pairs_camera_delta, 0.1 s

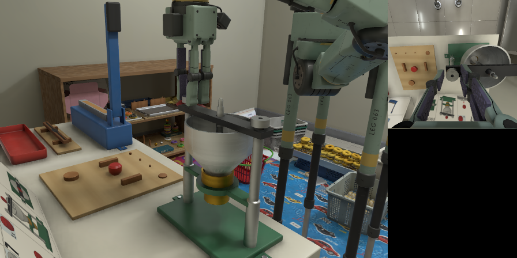R -7 -68 581, -1 95 31, 60 26 -76, 35. Camera 1158, 1 -95 -31

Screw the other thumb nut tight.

position x=-1 y=-1 z=+0 rotation rx=+0.3 ry=-25.8 rz=-8.5 grip=+5
